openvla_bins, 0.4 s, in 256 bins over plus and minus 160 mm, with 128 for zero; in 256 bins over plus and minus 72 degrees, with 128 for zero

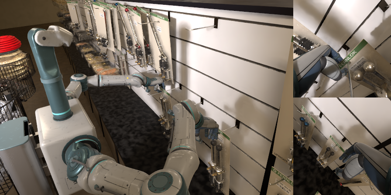R 235 164 895, 16 84 51, 78 -42 45, 27, tips 15 26 122, 21 69 123, 4 68 123, -12 69 119, -28 71 108. L 106 -50 1469, 38 59 71, -79 61 -9, 7, tips 15 -33 122, 21 -58 122, 4 -52 124, -13 -53 120, -28 -56 107. Camera 1564, -8 -88 -46

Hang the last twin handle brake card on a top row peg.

128 128 128 128 128 128 75 128 128 128 128 128 128 128 128 128 128 128 128 128 128 128 128 128 128 128 128 128 0 130 110 120 127 134 126 129 134 125 129 130 127 128 128 128
